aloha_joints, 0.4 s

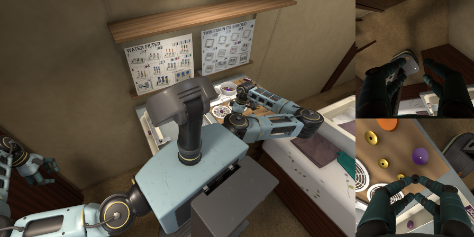R joints 93 128 -98 126 -92 83 55, 241 -501 80, 6 4 -100, -54 84 0, 11, tips 18 -12 131, 19 15 131, -19 6 129, -19 -8 129. L joints 121 73 -118 82 -72 97 -22, 452 444 178, -9 -15 -98, 86 -50 0, 33, tips 18 25 131, 19 -25 131, -19 -25 131, -19 25 131. Torso joints 645. Base. Camera -153 162 828, 59 -38 -72, -59 -81 -6
[2.115, 1.270, -2.065, 1.439, -1.258, 1.687, -0.378, 0.30, 0.018, 0.025, 0.131, 0.019, -0.025, 0.131, -0.019, -0.025, 0.131, -0.019, 0.025, 0.131, 1.618, 2.233, -1.709, 2.192, -1.614, 1.443, 0.954, 0.10, 0.018, -0.012, 0.131, 0.019, 0.015, 0.131, -0.019, 0.006, 0.129, -0.019, -0.008, 0.129, 0.645, 0.000, 0.000, 0.000]

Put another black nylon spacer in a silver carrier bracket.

[2.113, 1.272, -2.066, 1.441, -1.258, 1.683, -0.379, 0.29, 0.018, 0.025, 0.131, 0.019, -0.025, 0.131, -0.019, -0.025, 0.131, -0.019, 0.025, 0.131, 1.651, 1.849, -1.718, 2.295, -1.576, 1.471, 0.894, 0.00, 0.018, -0.008, 0.129, 0.019, 0.009, 0.129, -0.019, 0.006, 0.128, -0.019, -0.008, 0.129, 0.647, 0.000, 0.000, 0.000]
